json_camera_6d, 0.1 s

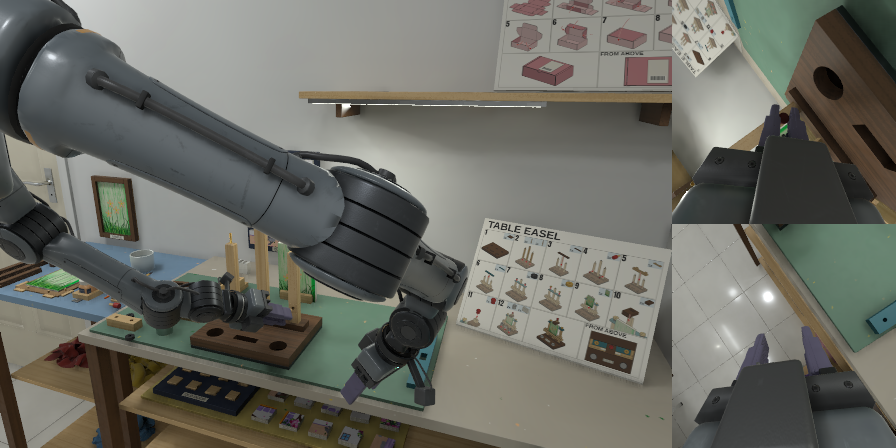R 44 287 795, -38 70 60, 71 -19 67, 49. L -123 216 1051, 69 28 67, -67 60 43, 15. Base. Camera 605, 0 -96 -29
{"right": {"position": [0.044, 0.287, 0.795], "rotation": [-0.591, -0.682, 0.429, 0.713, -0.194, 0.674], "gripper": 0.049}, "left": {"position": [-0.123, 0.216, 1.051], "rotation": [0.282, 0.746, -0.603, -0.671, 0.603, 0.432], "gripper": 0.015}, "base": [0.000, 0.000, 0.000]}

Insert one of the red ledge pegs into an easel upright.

{"right": {"position": [0.044, 0.287, 0.796], "rotation": [-0.590, -0.683, 0.430, 0.714, -0.193, 0.673], "gripper": 0.049}, "left": {"position": [-0.120, 0.214, 1.053], "rotation": [0.282, 0.737, -0.614, -0.672, 0.609, 0.422], "gripper": 0.000}, "base": [0.000, 0.000, 0.000]}
